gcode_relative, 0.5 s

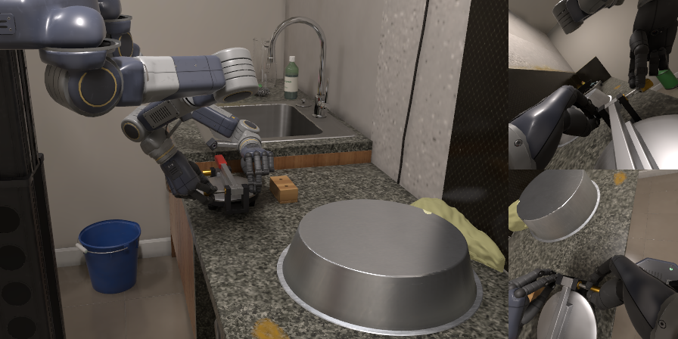R 317 102 81, 65 45 -61, 14 -86 -49, 5, tips 11 35 124, 22 48 122, 7 61 124, -10 43 56, -22 42 51. L 428 117 73, 2 -69 -72, -2 72 -69, 0, tips 15 -41 124, 24 -50 125, 6 -50 125, -10 -41 61, -22 -41 55. Base. Camera 215 -1152 617, 15 92 -36, 99 -16 1

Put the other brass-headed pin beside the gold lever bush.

T1 G91 G1 X2.5 Y-0.5 Z0.2 A0.0 B0.0 C0.0 S0.0
T1 M100 (thumb) -0.9 -1.8 1.0
T1 M100 (index) 0.0 -1.3 -0.2
T1 M100 (middle) 0.2 1.3 0.9
